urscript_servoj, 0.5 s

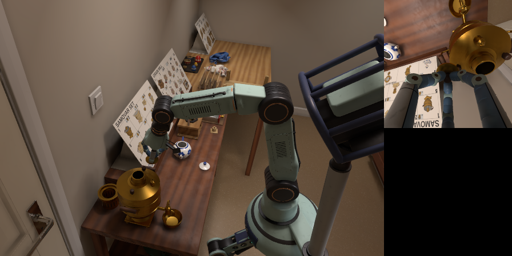R joints 17 1 97 -5 59 -32, 446 -156 282, 17 -18 -97, 94 33 11, 9, tips 0 -13 143, 10 6 142, -10 6 142. Torso joints 144. Base. Camera 474 652 1039, -17 -78 -61, -98 17 6
servoj([0.2883, 0.0101, 1.6889, -0.0795, 1.0310, -0.5643])
rq_move(239)
set_thumb([0.000, -0.013, 0.143])
set_index([0.010, 0.006, 0.142])
set_middle([-0.010, 0.006, 0.142])
set_torso([0.144])
set_base([0.000, 0.000, 0.0000])

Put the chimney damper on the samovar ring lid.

servoj([0.1358, 0.1004, 1.5294, -0.1239, 1.1053, -0.4705])
rq_move(235)
set_thumb([0.000, 0.008, 0.130])
set_index([-0.014, -0.010, 0.122])
set_middle([0.014, -0.009, 0.122])
